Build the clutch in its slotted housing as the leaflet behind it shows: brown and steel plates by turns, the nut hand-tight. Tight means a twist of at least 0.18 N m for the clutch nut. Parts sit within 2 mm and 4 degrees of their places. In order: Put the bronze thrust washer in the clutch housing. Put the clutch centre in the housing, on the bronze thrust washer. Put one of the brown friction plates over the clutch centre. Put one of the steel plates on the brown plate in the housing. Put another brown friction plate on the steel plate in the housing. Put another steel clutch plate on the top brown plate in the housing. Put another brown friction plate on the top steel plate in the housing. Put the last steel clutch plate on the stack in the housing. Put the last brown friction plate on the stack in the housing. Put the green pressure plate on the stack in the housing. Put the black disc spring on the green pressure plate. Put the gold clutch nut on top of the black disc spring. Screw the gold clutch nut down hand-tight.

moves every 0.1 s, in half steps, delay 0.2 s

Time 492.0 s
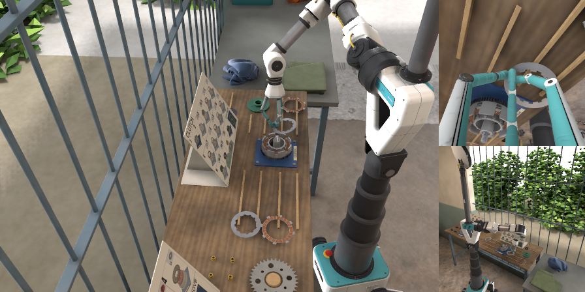C543 R547807608497597478597497477008t500490699i497508697m512494693e611675650

R538502533503546518500
R537502531502546516500e534466489
R533504526503544514500e522472492
R524508519502532510500e511486496
R514510510e500498500
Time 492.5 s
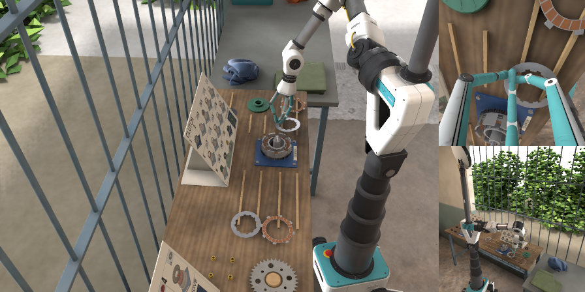C543 R553808615479596483585509447008t500490699i497508697m512494693e618666648

R507510502501508502500e499508503
Re499510503
hold
hold
hold
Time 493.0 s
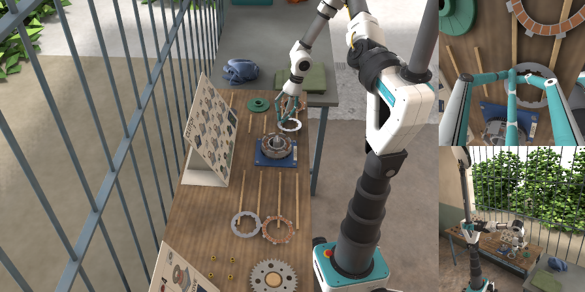C543 R555810618474596486578512438008t500490699i497508697m512494693e618665648

hold
hold
R499498492
R498498490
hold
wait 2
